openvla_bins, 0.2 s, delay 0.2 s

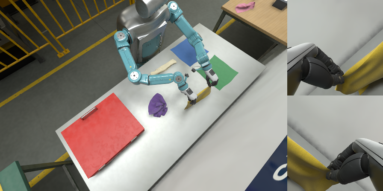R 341 45 961, 23 58 78, 59 55 -59, 0, tips 15 38 125, 22 49 125, 7 49 125. L 498 -77 1003, 24 58 78, -60 -55 59, 0, tips 15 -39 125, 21 -50 125, 5 -47 124. Base. Camera 1039, -4 -39 -92

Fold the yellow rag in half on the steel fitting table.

122 124 136 124 132 126 0 128 128 128 128 128 128 128 128 128 122 124 137 124 132 126 0 128 128 128 128 128 128 128 128 128 128 128 128
